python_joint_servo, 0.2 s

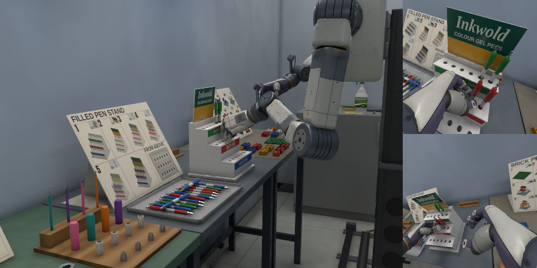R joints 14 97 -56 129 -119 -6 -104, 389 -250 1072, 5 82 -57, 99 -11 -8, 30, tips 15 24 124, 24 69 126, 7 69 125, -10 40 66, -22 39 60. L joints 3 13 -50 114 -32 -66 113, 467 -24 964, 46 -59 -66, -78 -62 1, 2, tips 15 -34 124, 16 -58 125, 7 -43 70, -10 -41 62, -22 -40 56. Torso joints 845. Base. Camera -65 1373 1221, 41 -89 -17, -91 -42 -1
right.servo_j([0.253, 1.693, -0.980, 2.251, -2.075, -0.105, -1.809])
right.gripper.move(0.030)
right.move_thumb(0.015, 0.024, 0.124)
right.move_index(0.024, 0.069, 0.126)
right.move_middle(0.007, 0.069, 0.125)
right.move_ring(-0.010, 0.040, 0.066)
right.move_little(-0.022, 0.039, 0.060)
left.servo_j([0.054, 0.219, -0.877, 1.996, -0.554, -1.155, 1.966])
left.gripper.move(0.002)
left.move_thumb(0.015, -0.034, 0.124)
left.move_index(0.016, -0.058, 0.125)
left.move_middle(0.007, -0.043, 0.070)
left.move_ring(-0.010, -0.041, 0.062)
left.move_little(-0.022, -0.040, 0.056)
torso.move(0.845)
base.move(0.000, 0.000, 0.000)

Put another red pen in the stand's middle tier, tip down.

right.servo_j([0.252, 1.693, -0.979, 2.251, -2.076, -0.105, -1.808])
right.gripper.move(0.031)
right.move_thumb(0.015, 0.023, 0.125)
right.move_little(-0.021, 0.039, 0.060)
left.servo_j([0.053, 0.218, -0.877, 1.995, -0.555, -1.155, 1.967])
left.gripper.move(0.008)
left.move_thumb(0.015, -0.029, 0.124)
left.move_index(0.016, -0.063, 0.125)
left.move_little(-0.021, -0.040, 0.056)
